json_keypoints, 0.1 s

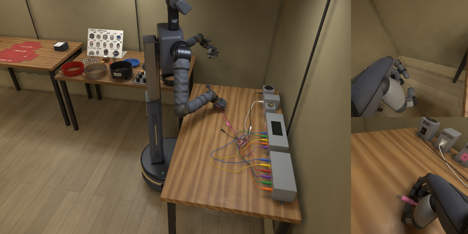R 368 -132 847, -3 33 -94, 100 9 1, 11, tips 17 29 107, 17 65 108, 6 44 74, -10 40 66, -21 39 60. L 441 350 1024, 14 -31 -94, -91 -42 0, 12, tips 17 -27 107, 17 -66 108, 6 -44 74, -10 -40 66, -21 -39 60. Base. Camera -182 -1757 2032, 11 79 -60, 99 -14 -1
{"right": {"points": [371.2, -172.5, 959.7, 352.8, -133.8, 846.5, 383.3, -131.0, 846.7], "thumb": [17.2, 28.7, 106.5], "index": [17.4, 65.0, 108.0], "middle": [6.3, 43.6, 74.1], "ring": [-9.6, 39.9, 65.5], "little": [-21.1, 38.7, 59.8]}, "left": {"points": [424.2, 387.6, 1136.5, 426.6, 343.4, 1023.8, 455.9, 357.1, 1023.7], "thumb": [17.0, -27.4, 106.6], "index": [17.3, -66.2, 107.6], "middle": [6.1, -43.6, 73.8], "ring": [-9.6, -40.2, 65.8], "little": [-21.1, -38.7, 59.7]}, "base": [0.0, 0.0, 0.000]}

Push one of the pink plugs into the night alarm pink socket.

{"right": {"points": [370.8, -173.0, 957.8, 354.8, -133.5, 844.9, 379.6, -131.2, 845.0], "thumb": [17.2, 32.7, 106.5], "index": [17.4, 60.0, 108.0], "middle": [6.2, 43.9, 73.4], "ring": [-9.7, 39.9, 65.8], "little": [-20.8, 38.6, 59.9]}, "left": {"points": [424.5, 387.3, 1136.6, 426.8, 343.1, 1023.9, 456.1, 356.8, 1023.7], "index": [17.3, -65.8, 107.6], "middle": [6.5, -43.9, 74.0], "ring": [-9.7, -40.2, 65.8], "little": [-20.9, -38.7, 59.7]}, "base": [0.2, 0.0, 0.000]}
